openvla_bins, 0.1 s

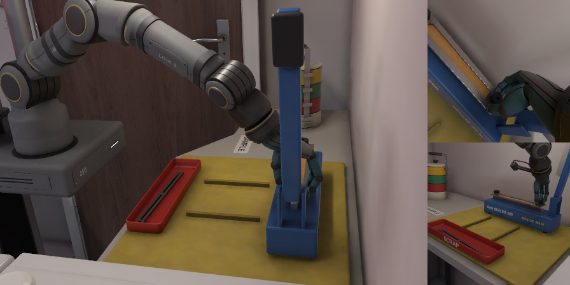R 142 78 774, 5 92 38, 99 2 -16, 27, tips 13 20 104, 18 60 105, 3 58 105. Base. Camera 491, -7 -92 -39

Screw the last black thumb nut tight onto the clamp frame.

128 128 128 128 124 126 66 128 127 128 128 127 128 128 127 128 128 128 128
